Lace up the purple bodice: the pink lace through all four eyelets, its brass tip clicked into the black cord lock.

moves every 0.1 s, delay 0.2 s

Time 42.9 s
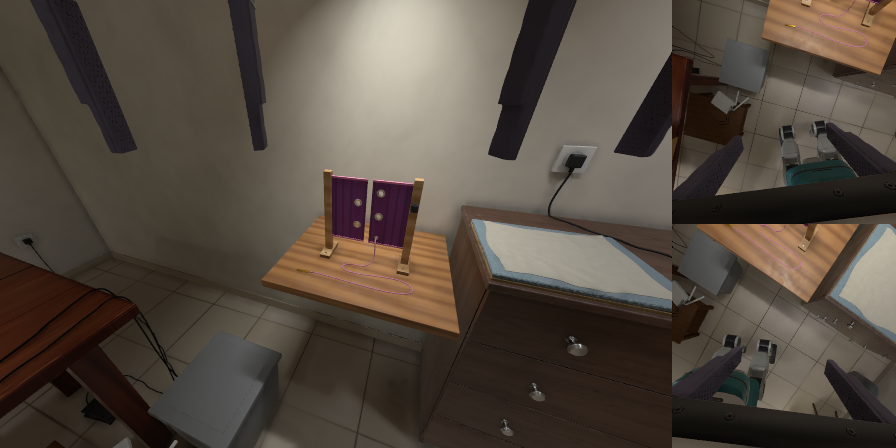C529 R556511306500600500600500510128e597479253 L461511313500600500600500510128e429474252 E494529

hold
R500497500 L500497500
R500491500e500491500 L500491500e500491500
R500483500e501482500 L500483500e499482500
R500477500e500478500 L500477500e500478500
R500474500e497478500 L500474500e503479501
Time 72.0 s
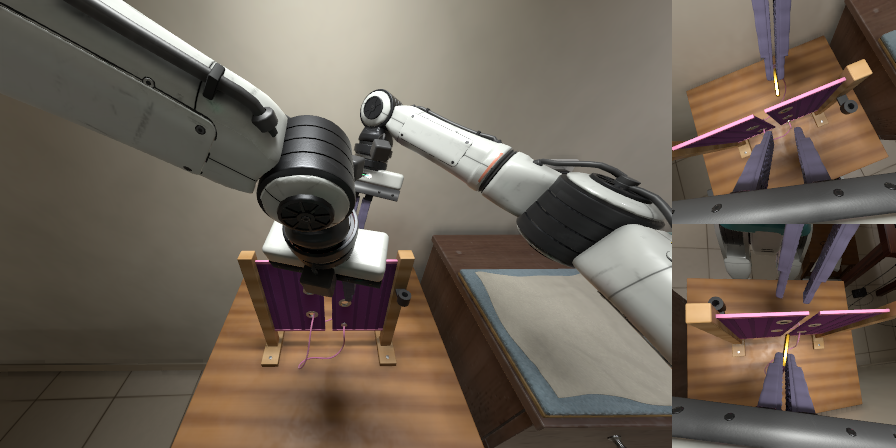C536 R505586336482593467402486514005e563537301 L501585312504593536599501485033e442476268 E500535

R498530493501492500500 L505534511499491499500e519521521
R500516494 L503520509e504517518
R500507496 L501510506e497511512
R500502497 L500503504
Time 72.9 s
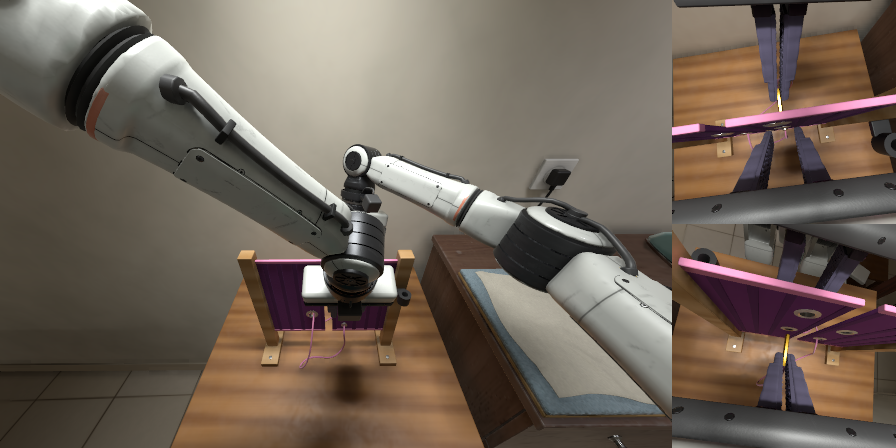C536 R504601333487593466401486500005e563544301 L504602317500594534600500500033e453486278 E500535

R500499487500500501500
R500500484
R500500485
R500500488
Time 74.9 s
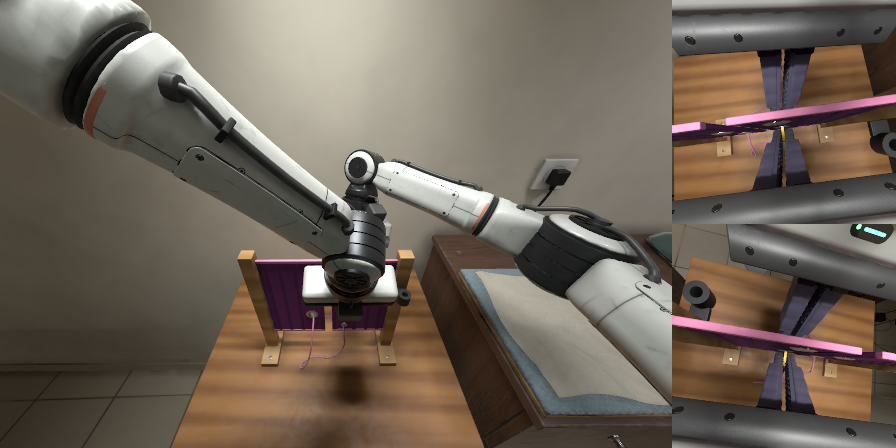C536 R504601325487593466401485499005e570547300 L504601317500594534600500501006e453486277 E500535

hold
hold
hold
hold
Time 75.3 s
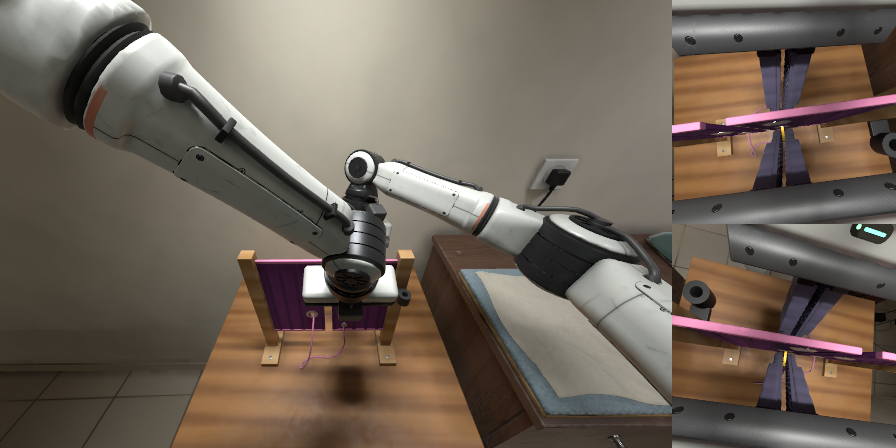C536 R504601325486593466401485499027e570547300 L504601317500594534600500501006e453486277 E500535

hold
R500498501 L500500497
R500496502 L500500492
R500493504 L500500487e499497498
R500490505 L500500482e496499500
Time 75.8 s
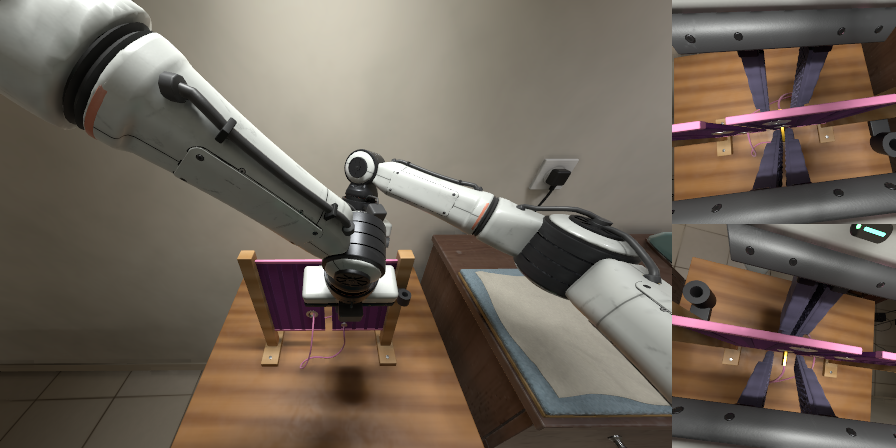C536 R504600325487593466401485499032e570546300 L504602316500594534600500501006e453486277 E500535

R500484507500502500500 L500498481e495498499
R502476508500506500500 L500496483
R505464507500512500500e507480499 L499487486500503500500e499497496
R508453507500518500500e514475498 L498474489501508500500e479486489
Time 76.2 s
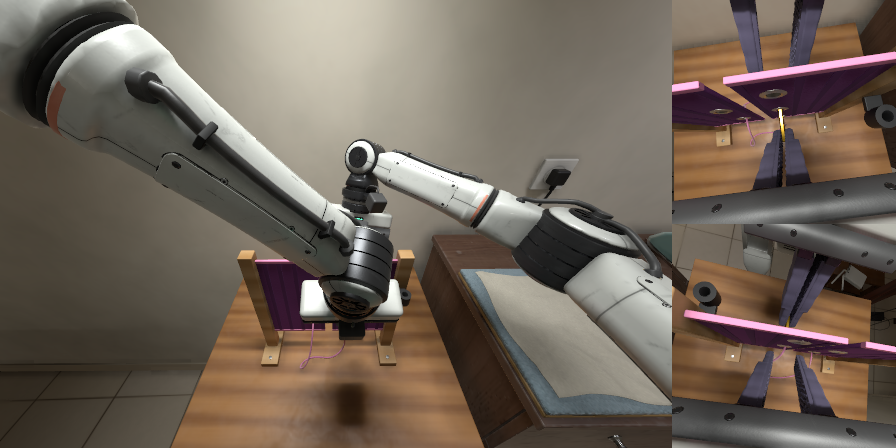C536 R504594328486593466401485502032e568542300 L504601308500594534600500501006e452484276 E500535

R510446507500521501500e516474496 L495458493501514500500e462484485
R510443507500523501500e516474495 L491445496502520501500e447487484
R507441505501524501500e515473494 L491438500503524502500e442492485
R504443501501525501500e514473492 L490437503503526503500e445499487
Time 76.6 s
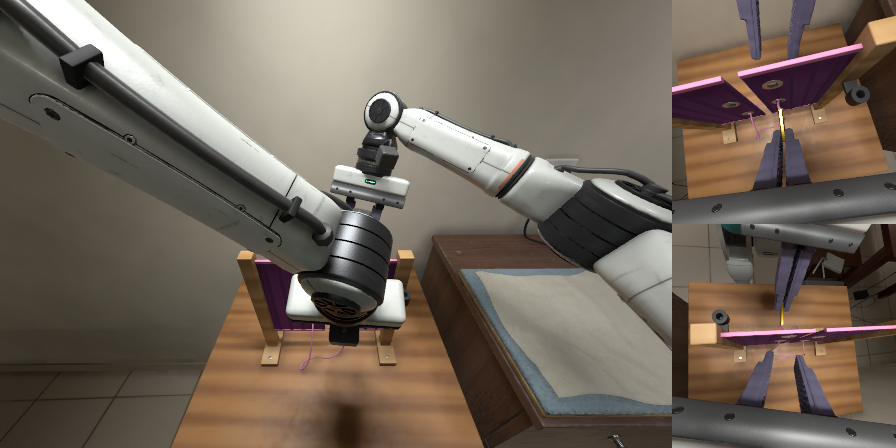C536 R508573331476593472406485529032e575531299 L503587304505593536599500485006e436478270 E500535

R501445496502525502500e514474491 L490438506504527504500e452504489
R497446491503525502500e514474490 L490440509505527505500e461506491
R494446488503525502500e511472489 L491441512506527505500e470507494
R493447487503525503500e508471487 L491441512506527506500e477508496
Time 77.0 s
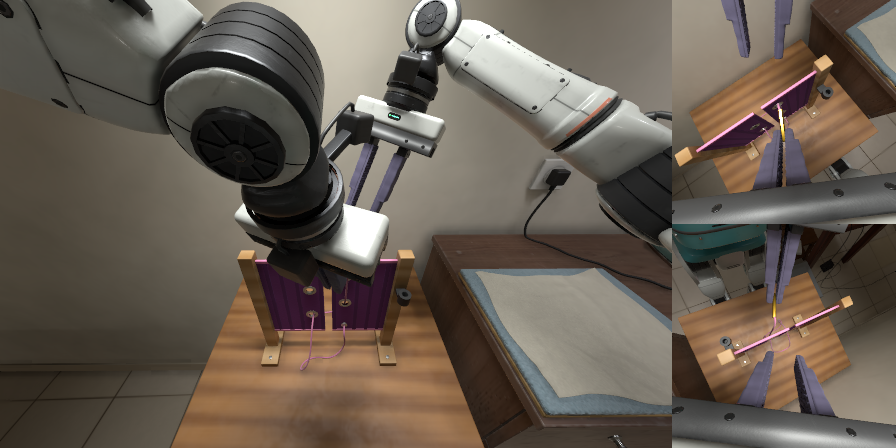C536 R509548331466593486424481562032e582519295 L498559306516591537585506448006e414479265 E500535

R492447486504525503500e504469486 L490442512506527506500e483507497
R493447486504525502500e499467485 L490442512506527506500e489506499
R493447486503525502500e495465483 L490442512507527506500e495503501
R494447486503525503500 L490442511507527506500e501501502
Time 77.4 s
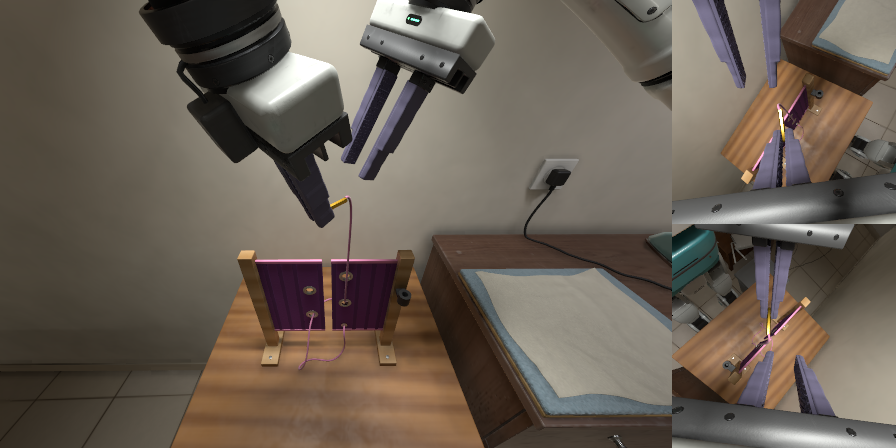C536 R506524325461592507453474584032e584505288 L494533311524590537556518419006e406482263 E500535

R493451487504523503500 L491444511506526505500e507499504
R492458489503521502500 L492447510506525505500e512496504
R488471493502515501500 L493458508505520504500
R484485497501509501500 L496472505504513503500
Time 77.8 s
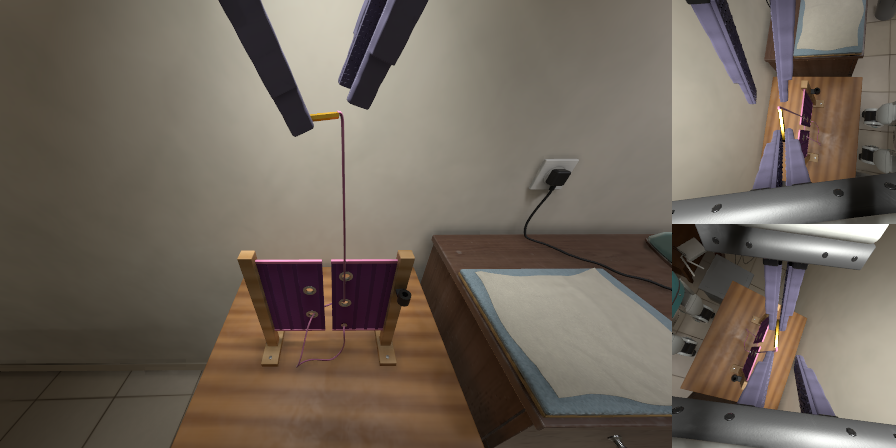C536 R503502319463589526487468594032e578490280 L489507316532589533518529406006e409482265 E500535

R485496500 L498485504503507501500
R489501501
R493502501
R497501500501500500500
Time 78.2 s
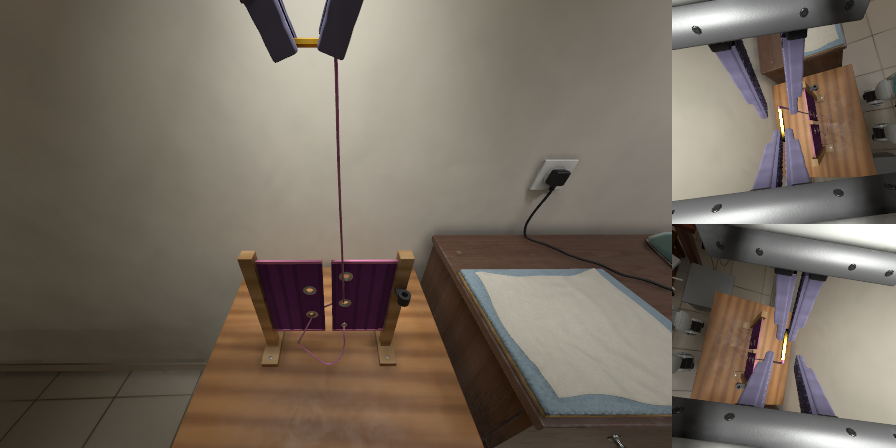C536 R497496318466589531499467594032e572487278 L488497318534588532500534406006e412481266 E500535

hold
hold
hold
hold
